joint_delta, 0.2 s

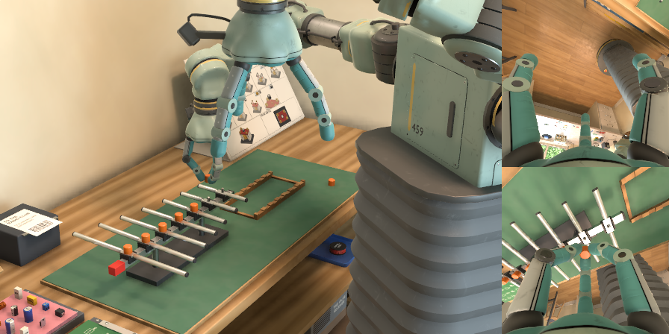R joints 77 83 -89 117 -126 96 29, 358 -448 158, 0 0 -100, -91 41 0, 12, tips 0 -14 146, 12 6 146, -12 7 146. L joints 132 28 -108 67 -109 136 -104, 526 227 534, 0 0 -100, 0 -100 0, 142, tips 0 82 147, 71 -41 147, -71 -41 147. Torso joints 486. Base. Camera 911 1122 906, -35 -85 -40, -92 38 1

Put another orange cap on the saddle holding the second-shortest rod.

R479491492494497470524488t500509496i488494493m511493493 L500500500501500500500500 B500500500
